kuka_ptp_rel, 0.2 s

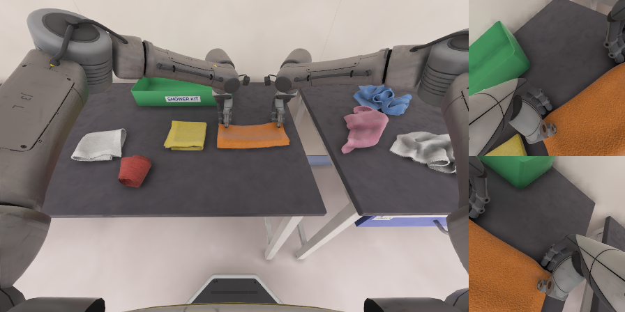R joints 93 48 -98 88 91 -63 59, 714 -177 25, -43 0 -90, 90 -1 -43, 30, tips 15 28 134, 26 74 135, 7 74 135, -11 70 131. L joints 99 31 -102 79 97 -62 67, 714 30 24, -43 0 -90, -90 -1 43, 29, tips 15 -28 134, 24 -73 135, 6 -74 135, -11 -75 132. Torso joints 587. Base. Head 0 49. Camera 135 -1 482, 66 0 -75, 0 -100 0

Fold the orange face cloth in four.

R: PTP_REL {A1 -0.09, A2 -0.48, A3 0.26, A4 -1.32, A5 0.41, A6 -0.23, A7 -0.93}
R: GRIP(36.3)
R: SET_thumb({thumb_x 1.3, thumb_y 2.4, thumb_z -0.1})
R: SET_index({index_x 0.6, index_y -2.1, index_z 0.6})
R: SET_middle({middle_x 0.0, middle_y -2.4, middle_z 0.5})
R: SET_ring({ring_x 0.0, ring_y 5.8, ring_z 0.5})
L: PTP_REL {A1 -0.31, A2 -0.51, A3 0.28, A4 -1.51, A5 0.28, A6 -0.28, A7 -1.05}
L: GRIP(35.7)
L: SET_thumb({thumb_x 0.0, thumb_y -1.9, thumb_z -0.6})
L: SET_index({index_x 0.3, index_y 2.3, index_z 0.5})
L: SET_middle({middle_x -0.4, middle_y 2.5, middle_z -0.3})
L: SET_ring({ring_x 0.0, ring_y -1.4, ring_z -0.7})
